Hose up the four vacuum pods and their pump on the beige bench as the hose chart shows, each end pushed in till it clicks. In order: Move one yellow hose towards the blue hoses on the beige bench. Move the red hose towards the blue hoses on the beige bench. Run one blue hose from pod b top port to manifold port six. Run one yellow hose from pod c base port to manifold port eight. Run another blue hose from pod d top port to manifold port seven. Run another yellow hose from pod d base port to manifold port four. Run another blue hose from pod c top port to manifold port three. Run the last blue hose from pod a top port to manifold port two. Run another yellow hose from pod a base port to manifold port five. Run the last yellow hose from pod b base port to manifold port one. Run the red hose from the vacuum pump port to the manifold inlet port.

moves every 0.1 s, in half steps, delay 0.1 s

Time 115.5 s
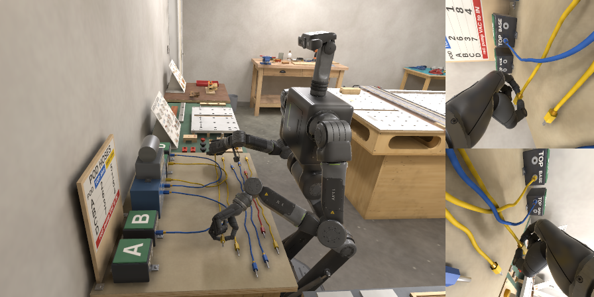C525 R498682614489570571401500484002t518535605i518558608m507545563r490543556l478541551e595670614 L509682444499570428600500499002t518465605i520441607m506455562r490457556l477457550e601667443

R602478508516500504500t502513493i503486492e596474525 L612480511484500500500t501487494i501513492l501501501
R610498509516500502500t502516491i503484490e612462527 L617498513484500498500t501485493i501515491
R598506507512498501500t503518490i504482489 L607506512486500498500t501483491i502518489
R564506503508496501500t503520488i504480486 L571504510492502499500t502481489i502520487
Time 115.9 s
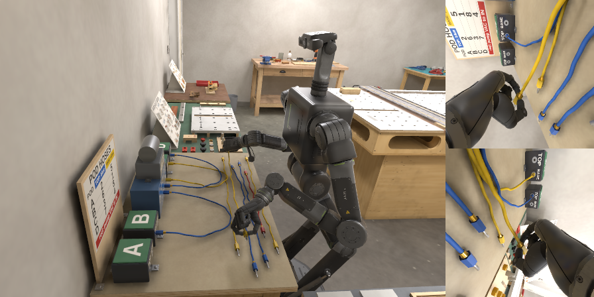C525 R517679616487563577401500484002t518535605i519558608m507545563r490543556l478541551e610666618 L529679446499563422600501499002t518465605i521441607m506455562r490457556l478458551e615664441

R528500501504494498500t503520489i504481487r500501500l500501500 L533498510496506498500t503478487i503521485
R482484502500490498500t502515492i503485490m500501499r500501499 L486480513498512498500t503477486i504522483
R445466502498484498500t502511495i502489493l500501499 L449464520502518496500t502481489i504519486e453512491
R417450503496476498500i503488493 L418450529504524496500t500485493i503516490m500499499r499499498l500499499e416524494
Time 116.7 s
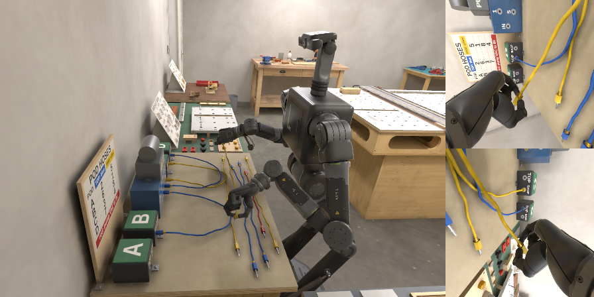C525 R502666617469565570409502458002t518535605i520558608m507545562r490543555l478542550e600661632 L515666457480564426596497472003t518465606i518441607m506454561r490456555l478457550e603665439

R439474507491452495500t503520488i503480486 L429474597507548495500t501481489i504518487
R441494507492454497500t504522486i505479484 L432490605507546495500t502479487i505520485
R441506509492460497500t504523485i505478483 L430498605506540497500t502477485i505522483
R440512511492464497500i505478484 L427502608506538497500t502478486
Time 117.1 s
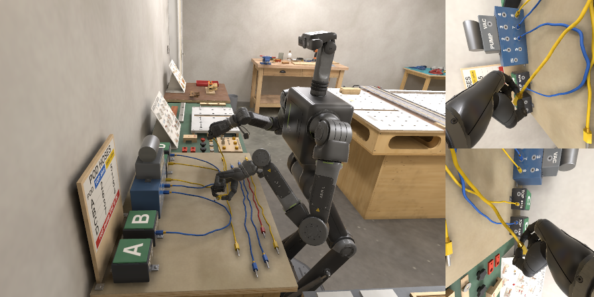C525 R489662618452569554426502432001t519535605i518558608m507545563r490543556l478542550e592649648 L500661476462568437583495444002t518465606i518441607m506455562r490456556l478458551e584667444

R440514511492464497500 L429506609506536497500
R443516510494464497500 L431506607506536497500
R445516510494464497500 L433506609506536497500
R447518510494464497500 L433506609506536497500
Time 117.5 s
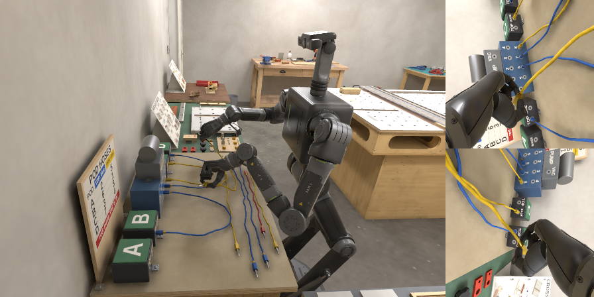C525 R477665620442572538445500416001t519536605i518558608m507545563r490543556l478542550e585637657 L486662499449570450566495425002t518465606i519441607m506455562r490456556l478458551e569667454

R447520510492464497500e449438526 L435508609506536497500e424470528
R444522514493464495500e445464510 L433508609507538495500e411450506
R442526516494462495500e443504489 L432510605507540495500e413446508
R438534513494458495500 L426514598509544493500e425452522
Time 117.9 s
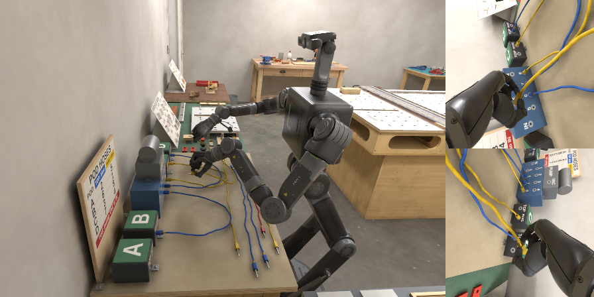C525 R466669622437575520467498406001t519536605i518558608m507545563r490543556l478542550e575626663 L472663522441573466546495411002t518465606i519441607m506455562r490456556l478458551e554661460

R437544507491452493500 L427518594509548491500
R443550502489454489500 L435520577510546487500
R452558501492456483500 L445524562510542481500
R456558499496464481500 L453528543510534479500
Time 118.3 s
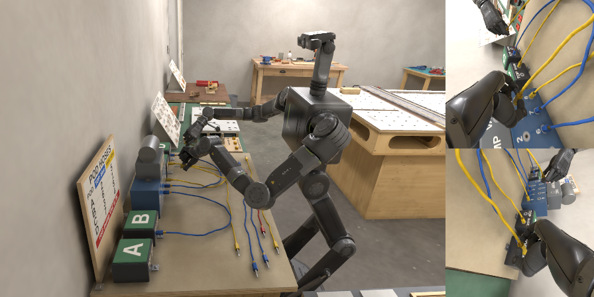C525 R454679624440580496497493400001t519536605i518558608m507545563r490543556l478542550e560635653 L458667540440579488516497401002t519465606i519441607m506455562r490456556l478458551e539651466

R458550497498476484500 L457528525508522483500
R470536497500488486500 L467524510506512487500
R486516498 L484512502
R500502500t502522486i505477483 Lt501479487i505522483
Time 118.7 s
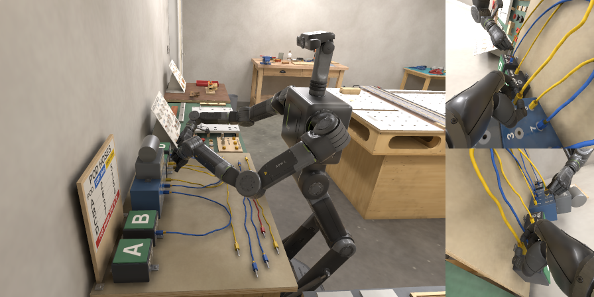C525 R446688623450585485512490401001t519536605i518558608m507545563r490543556l478542550e539636640 L450673546449586499502500400002t519465606i519441607m506455562r490456556l478458551e531643472

R506498501502500500500t502519489i505480486r500500499 Lt501483491i504518487r500500499
R504498500502500500500t501515493i504484490m500501498r500501498l500500499 Lt500488494i503515490m500499499r500499498l500499499
Rt501511496i503487493 Lt499491496i502512492r500500499
Rt500509496i502489493m500500499 L500500498
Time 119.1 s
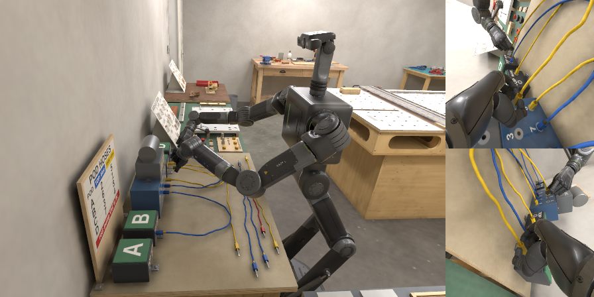C525 R446688623450585486512491401002t519535605i518558608m507545562r490544555l478542550e538636639 L450673546448586500502500400002t518465606i518441607m506454562r490456555l478458550e531642473

R502496496m500500501r500500501l500500501 Lm500501501l500500501
L504496498
L506496497
hold
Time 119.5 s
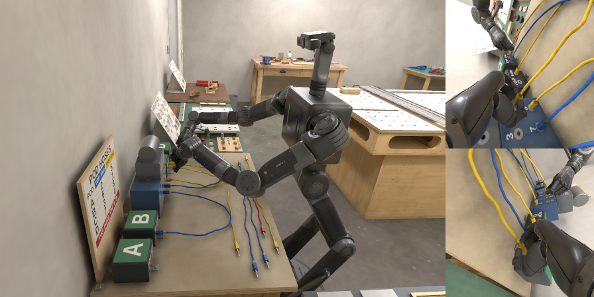C525 R446688623450586486512491401003t519534606i518558608m507546562r490544555l478542550e538636639 L450673546449586500502501400003t518466606i518441607m506455562r490456555l477457550e531642473

L504498496
hold
hold
R498498498500496496500 L504500498500498500500
R496498496501492492500 L504500500
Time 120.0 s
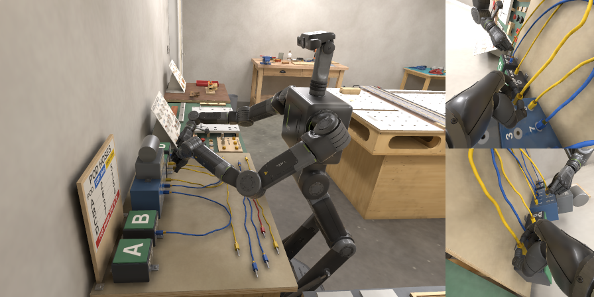C525 R446689623450586486512491401003t519534606i518558608m507546562r490544555l478542550e538636639 L451673546449586499502500400003t518466606i518441607m506455562r490456555l477457550e531643472

R493496495 L498500500500498500500
R491496495 L492498499
R486496496 L486498496
R486496498 L486496496
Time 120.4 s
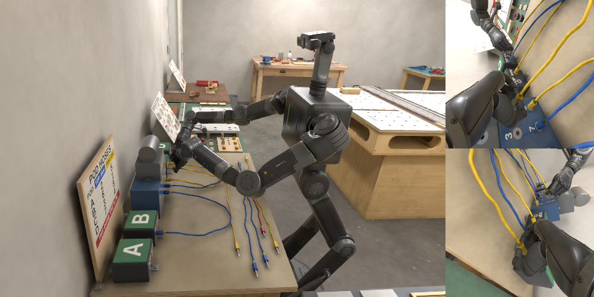C525 R444689622454587485515491402003t519534606i518558608m507546562r490544555l478542550e532633635 L450673546449586499503500400003t518466606i518441607m506455562r490456555l477457550e531643473

R490496497 L490496497
hold
R502496498t501511494i502489494
hold
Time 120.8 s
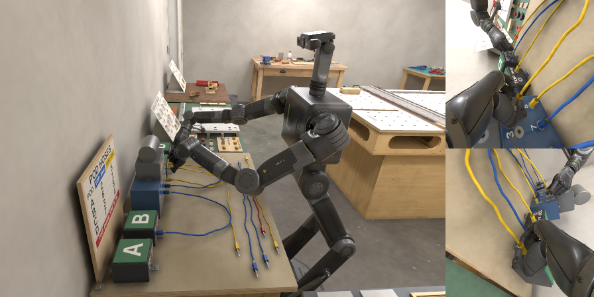C525 R442689622454587485515491402003t518534606i518558607m507546562r490544555l478542550e529631633 L448673546449586499503500400003t518466606i518441607m506455562r490456555l477457550e530641474

hold
hold
hold
R506494497
R509494495
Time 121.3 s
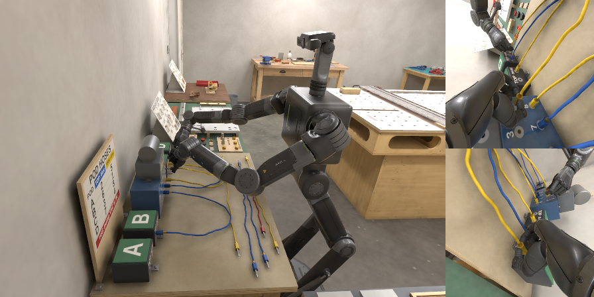C525 R442689622454587485515491402003t518534606i518558608m507546562r490544555l478542550e529631633 L448673546449586499503500400003t518466606i518441607m506455562r490456555l477457550e530641474

hold
hold
R502494498500498500500
hold
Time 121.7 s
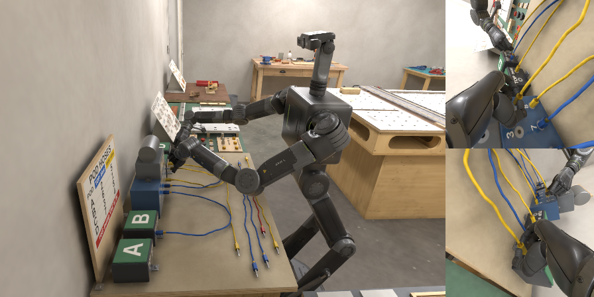C525 R443689622454587485515491401003t519534606i518558608m507546562r490544555l478542550e530632634 L448673546449586499503500400003t518466606i518441607m506455562r490456555l477457550e530641474

hold
R504498496
hold
R500496498
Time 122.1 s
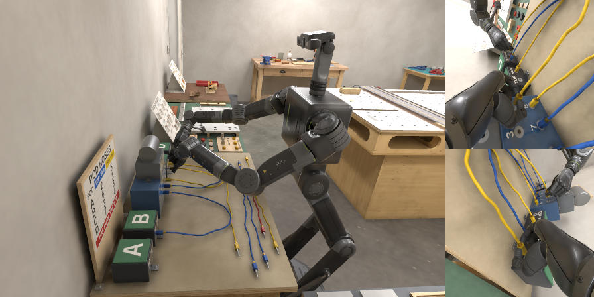C525 R443688622454587485515491402003t519534606i518558608m507546562r490544555l478542550e530631633 L448673546449586499503500400002t518466606i518441607m506455562r490456555l477457550e530641474

R496496498
hold
hold
hold
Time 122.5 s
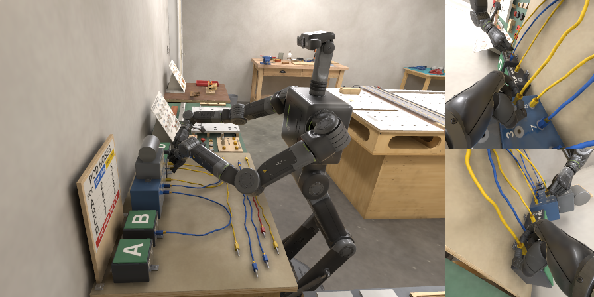C525 R442689622454587484515491402003t519534606i518558608m507546562r490544555l478542550e528631632 L448673546449586499503500400002t518466606i518441607m506455562r490456555l477457550e530641474

R498496498 L494498497
R492496497 L487498494
R487496494499502508500 L483498494500500504500
R487496494500502516500t501513494i502488494 L485498494499500510500
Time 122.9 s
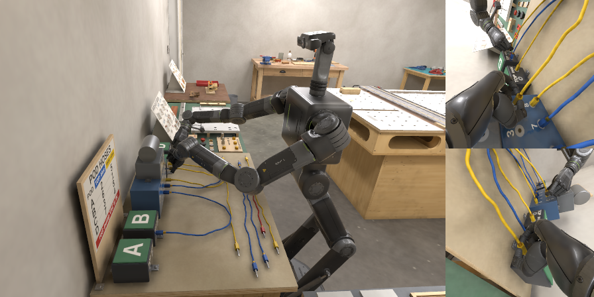C525 R441689622454587484515490402003t519534605i518558608m507546562r490544555l478542550e527629631 L446673545449586499503500400002t518466606i519441607m506455562r490456555l477457550e530641475

R492496497499504526500t501515492i503486492 L491496495498498520500t500487494i503513491r500500501l501501500
R498494498498504532500t501517490i504484490 L498496496497498530500t500485493i503515490
R502492498496506538500t501520489i504482488 L500494496498498538500t501482490i504517488
R504490498495506542500t502521487i505480486 L502492496497500542500t501480488i504519486
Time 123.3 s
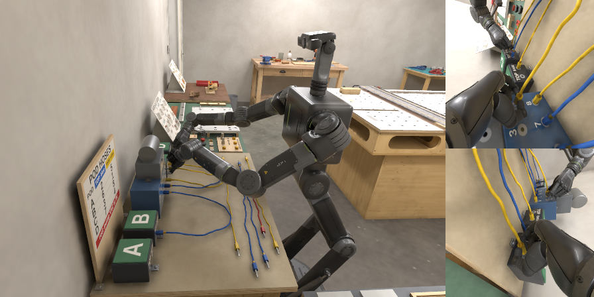C525 R439688622439578485515492401002t519535605i518558608m507546562r490544555l478542550e533635634 L445673545437577497504499400003t518466606i519441606m506455562r490457556l478458551e531643473

R504488498495506544500t502523485i505478484 L502490496497500542500t502477486i505521484
R502486500497506542500e549534512 L502490496497498540500t502476485i505522483
R502486500499504528500 L502490498499498528500
Rt502523486
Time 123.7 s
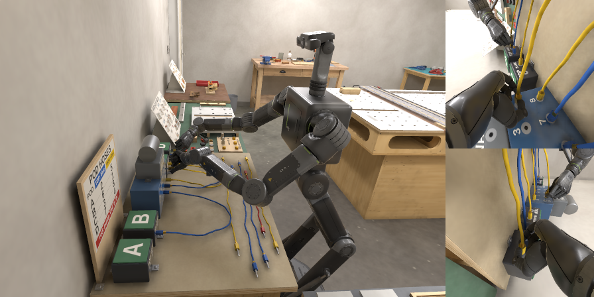C525 R439688622420558486513494401002t520535605i519558608m507546562r490544555l478542550e545644638 L444673545419559495505498400003t519466607i519441606m506455562r490457556l478458551e538650470

R500486498
hold
hold
R492488499500496502500 L493490493500502502500
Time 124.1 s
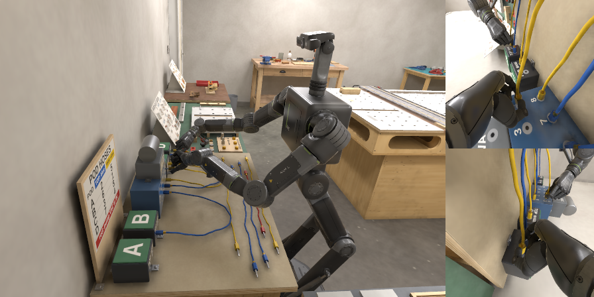C525 R439688622419557486513494401001t520536605i519558608m507546562r490544555l478542550e547645638 L444672546418556495505498400002t520466607i519441607m506455562r490457556l478458551e539651470

R484488498500492504500 L485492490500504502500
R476490497500490504500 L478494485500504502500
R471488493498490502500t501519488i505478483 L472496483502504502500
R467484490 L468496482
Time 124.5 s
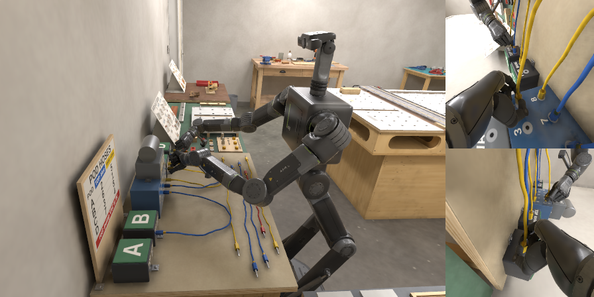C525 R437689622419555481519495402000t520540601i519557608m507546562r490544555l478542550e542643636 L443672546417556498501498400002t521466607i519441606m506455562r490457556l478458551e537649469

R463482490500498502500t500516493 L464496482t498477484i505522484
R459482489500500502500 L460498481500500502500t499476483i504521487
R457482489 L462498482
R463480488i504479485 L470498482
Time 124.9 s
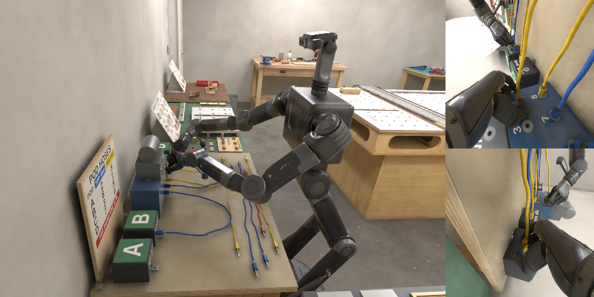C525 R435689622419555479522494403000t522542599i519557606m507546561r490544555l478542550e535639632 L439673545417556500500499400002t522465606i519441606m506455562r490457556l478458551e535646469

hold
Rt498515491i504483489 Lt498478486
Rt498518488i504481487m500499502
Ri504480487
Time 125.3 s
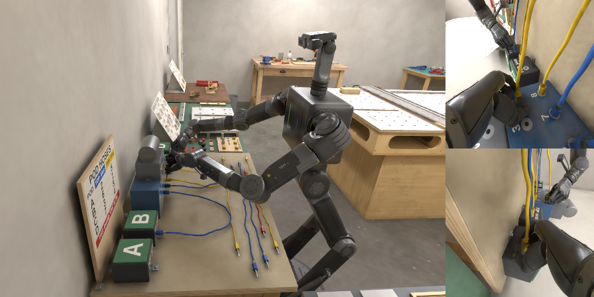C525 R432689621419555479521494402000t524543603i519552605m507546561r490544555l478542550e531637629 L439673545417556500499499400001t523463604i519439607m506455562r490457556l478458551e534646469

R490482497t498516489i504483488r500499501l501499501 L483496486t499489494i502513494
R496488496t497504496i501494495m500500502r500499502l501498503 L491496491t500500499i500501500
R500492496t495492502i499509501m500497507r500498505l501497507 L497498494500498500500t500501500i500499500
R504494496t494486504i498514502m500499511r500498506l500498505 L500498498t499502501i499499500
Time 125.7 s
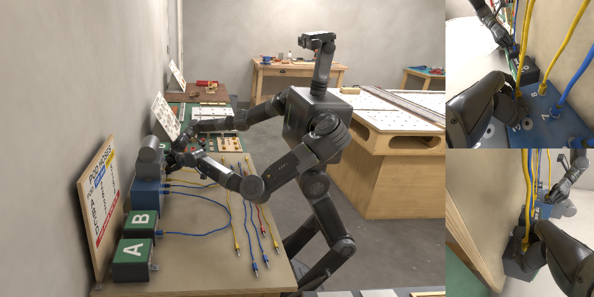C525 R432689621419554479521494402000t524542604i519552606m506545562r490543557l478541552e532638629 L438672544417555499500499400002t524463604i519438607m506455562r490457556l478458551e534646469

Rt494484504i498515502m500499512 L504500500t499503501i499499500
R505498494t493486503i498513502m500501510l500500502 Lt500504501i500498499
Rt494490501i499510501m500501506r500500502 Lt500504500i500497500
Rt494492500i499509501m500501504 Lt499503500i500498500m500500501r500501501l500500501
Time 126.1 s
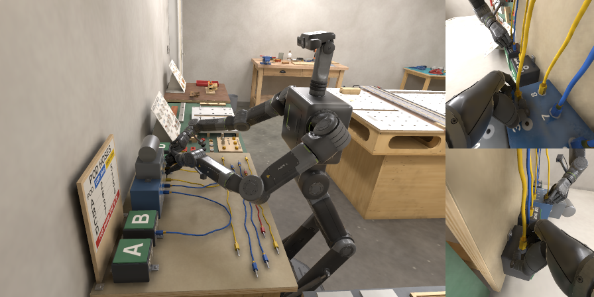C525 R433688622419554479521494402010t519529607i518564607m506543575r490541562l478539557e533639631 L438672545417556499500499400007t523467605i519436607m506455562r490457556l478458551e534646469

R501500490r500500502l501500502 L502498498t497503501m500501506r500502503l500501503
Rr500500502 L502496498t496502501r500504505l501503504
R507498491502500496500t496498501 L502494496t496502501i499500500m500500506r500502506l500501504
R515496492501504492500i499504502m499500500r500499501 L502494496t497501501i499500501m500500506l501501502
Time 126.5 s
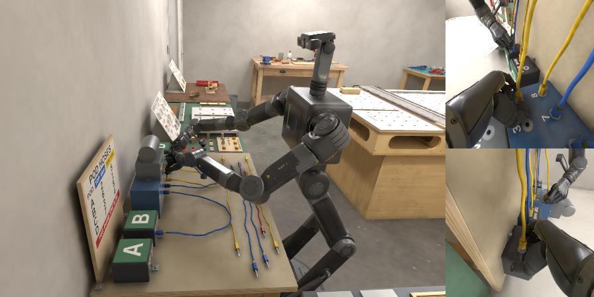C525 R433688622419555479521493402016t517525605i517567607m506544577r490541565l479539559e533639631 L439672545417556499500499400010t520471605i518435607m506456568r490460560l478461554e535646469

R523496495501508488500t497500501m500500499 Lm500500505r500501503l501500502
R528498497501508488500t501502499m500500498 Lm500500504r500500502l501500502
R532498500501508488500t504504500i500501501 Lm500500502r500500502l500500502
R530498499499508488500m500499498 Ll500500502
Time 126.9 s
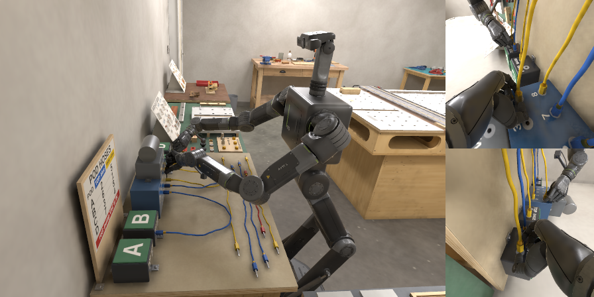C525 R436687622422560483516492402017t514525606i517569609m506544576r490540566l479539559e539642635 L439672544417556499500499400011t518471606i517435608m506456573r490460564l479461557e535646469

R526494501499510488500t502503500i500497499 Lr500500502l500500502
R526494501499510488500i501496499
R522494501501508490500m500500499 Ll500500501
Ri500498499
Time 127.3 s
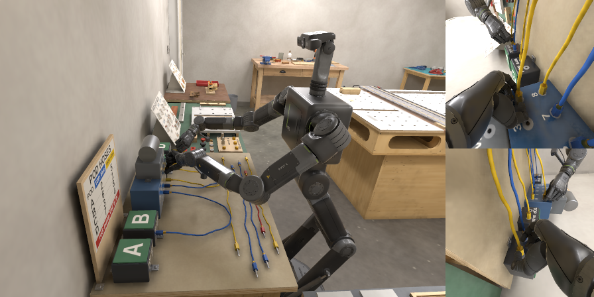C525 R442687622426567488508491401012t517528606i518567608m506543575r490540566l479539559e548643640 L439672545417556499500499400011t518471606i517435608m506456574r490460566l478461559e535646469

hold
hold
R502496498
hold
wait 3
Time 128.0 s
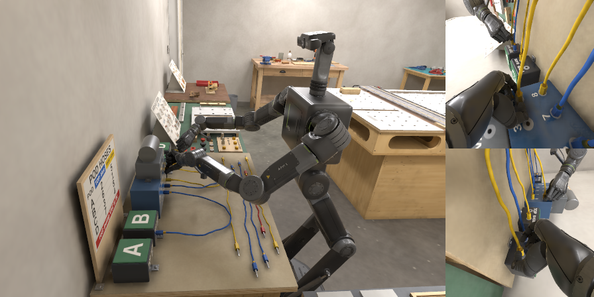C525 R442687622427567489507491401011t517529606i517566607m506543574r490540566l479539559e548643641 L439672545417556499500499400011t518471606i517435608m506456574r490460566l478461559e535646469

Rt501504500i501495500
hold
L502496498
Rt500502500i500495500
Ri500495500
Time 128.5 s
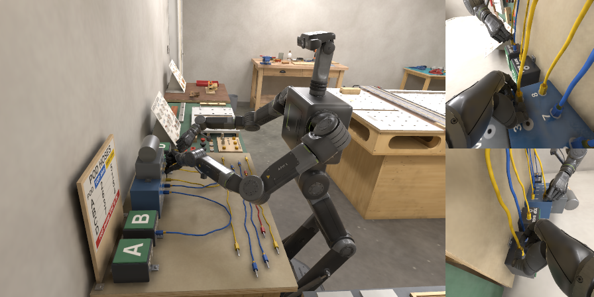C525 R442687622427567489507491401005t518532606i518561608m506543574r490540566l479539559e548643641 L439672545417556499500499400011t518471606i517435608m506456574r490460566l478461559e535646469

Rt499502500i500495500
Rt500503500i501495500
Rt500503500i501495500
Rt500503500i500495500
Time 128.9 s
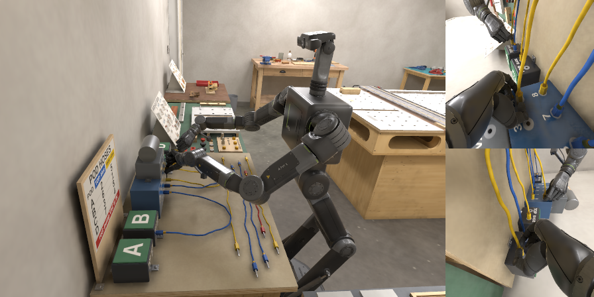C525 R442687622427567489507491401000t517535606i519555608m506543574r490540566l479539559e548643641 L439672545417556499500499400011t518471606i517435608m506456574r490460566l478461559e535646469

Rt500499500i500499500
Rt501510495i502490494m500500499r500500499l500500499 L502498498
Rt503519488i505482486m500500497r500500497l500500497
Rt504525482i505476480
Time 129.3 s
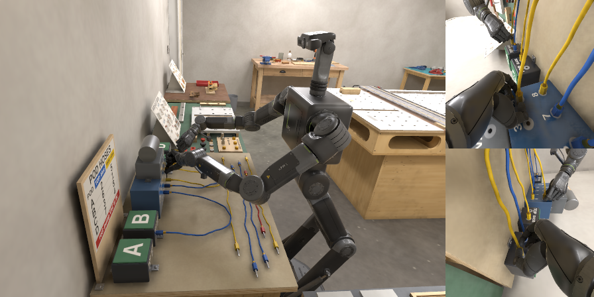C525 R442687622427567489507491401000t517536606i520555609m506543574r490540565l479539559e548643641 L439672545417556499500499400011t518471606i517435608m506456574r490460566l478461559e535646469

Rm500500497r500500497
R498498498t504525482m500500497r500500497l501501498
R494498497m500500497l501501498
R488498497t504525482i506475480m500500497r500500497l501501498
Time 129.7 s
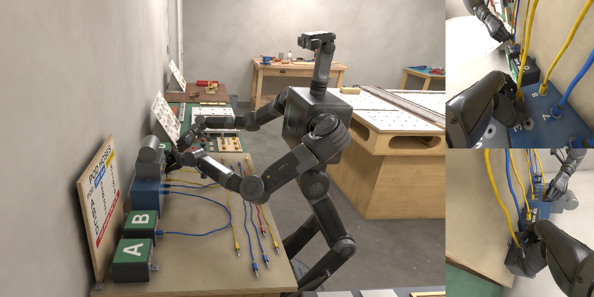C525 R442687622427567489507491401000t517536607i519555609m506543569r491540561l479540556e548643641 L439672545417556499500499400011t518471606i517435608m506456574r490460566l478461559e535646469

R484498496m500500497r500500497l500500498
R478496496
R470496495m500500497r499501498l500500498
R466498494
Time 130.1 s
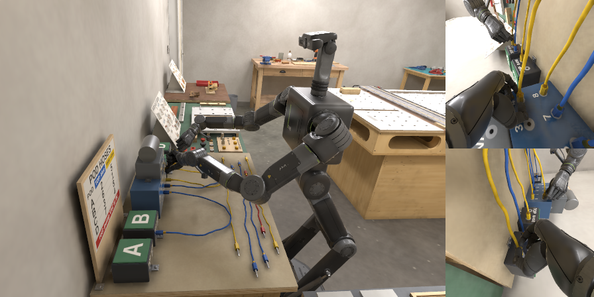C525 R442687622427568488508491401000t519536606i519555608m506543566r491540558l479540553e546643640 L440671545417556499500499400011t518471606i517435608m506456574r490460566l478461559e535646469

R462500494
R464502494i506476482m500501498r500501499l500501499
R462502494
hold
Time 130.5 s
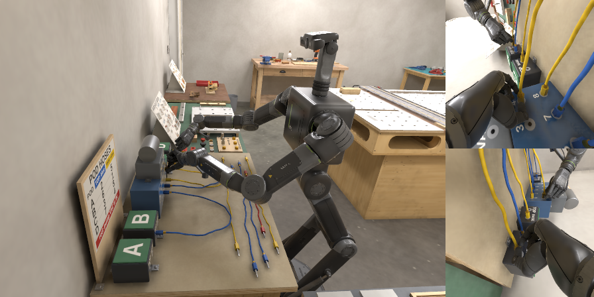C525 R441686622428568488508491401000t521536605i519554607m506544563r490541557l478541552e544642638 L440671545417555499500499400011t518471606i517435608m506456574r490460566l478461559e534646470

Rr500501499l500501499
hold
hold
R480500496t500514493i503487493 L496500498
R492498497500500500500t500501500i500499500l500499501e509496511 L500498498500500500500
